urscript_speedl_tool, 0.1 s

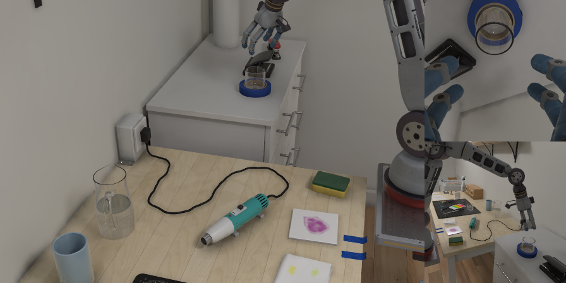R 149 594 1629, -23 93 30, -77 1 -63, 78, tips 19 -47 146, 18 47 146, -18 47 146, -18 -47 147. Base. Camera 771, -1 51 86, 100 1 0

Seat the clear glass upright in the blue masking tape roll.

halt
